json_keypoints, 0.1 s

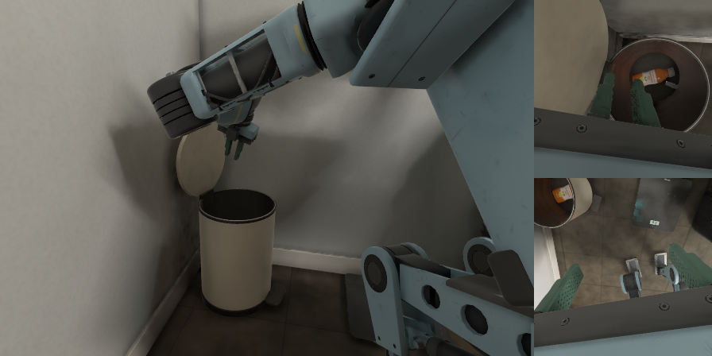R 491 88 755, 0 0 -100, 0 -100 0, 110. L 666 388 496, 39 15 -91, -44 -84 -32, 22. Camera -207 456 729, 92 -19 -34, -19 -98 5
{"right": {"points": [491.0, 87.8, 874.8, 490.9, 153.1, 755.0, 490.9, 23.1, 754.6]}, "left": {"points": [619.5, 369.8, 605.6, 656.6, 369.7, 489.5, 675.1, 405.4, 503.2]}}

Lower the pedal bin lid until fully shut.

{"right": {"points": [491.0, 87.6, 874.9, 490.9, 153.0, 755.1, 491.0, 23.0, 754.7]}, "left": {"points": [614.9, 374.9, 654.6, 656.6, 378.0, 540.1, 675.8, 412.7, 556.0]}}
